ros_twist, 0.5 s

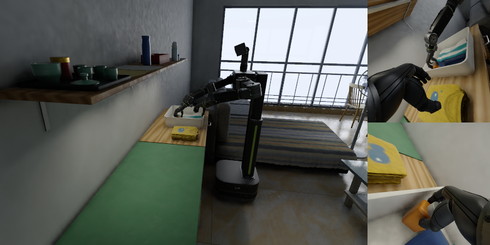R 609 181 870, 4 3 -100, 81 58 5, 29, tips 13 17 104, 17 58 105, 3 58 106, -10 58 102, -24 53 92. L 397 398 1001, 18 -18 -97, -69 68 -25, 52, tips 12 -7 104, 18 -72 105, 3 -72 105, -11 -71 102, -24 -74 91. Base. Camera 279 1964 1500, 15 -93 -35, -99 -16 2

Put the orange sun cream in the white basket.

right_twist: {linear: {x: 0.000, y: 0.000, z: -0.006}, angular: {x: 0.00, y: 0.00, z: 0.00}}
right_gripper: {position: 0.014}
right_thumb: {thumb_x: 0.000, thumb_y: 0.000, thumb_z: 0.000}
right_index: {index_x: 0.000, index_y: 0.000, index_z: 0.000}
right_middle: {middle_x: 0.000, middle_y: 0.000, middle_z: 0.000}
right_ring: {ring_x: 0.000, ring_y: 0.000, ring_z: 0.000}
right_little: {little_x: 0.000, little_y: 0.000, little_z: 0.000}
left_twist: {linear: {x: 0.000, y: 0.000, z: 0.000}, angular: {x: 0.00, y: 0.00, z: 0.00}}
left_gripper: {position: 0.053}
left_thumb: {thumb_x: 0.000, thumb_y: 0.000, thumb_z: 0.000}
left_index: {index_x: 0.000, index_y: 0.000, index_z: 0.000}
left_middle: {middle_x: 0.000, middle_y: 0.000, middle_z: 0.000}
left_ring: {ring_x: 0.000, ring_y: 0.000, ring_z: 0.000}
left_little: {little_x: 0.000, little_y: 0.000, little_z: 0.000}
cmd_vel: {linear: {x: 0.000, y: 0.000}, angular: {z: 0.000}}
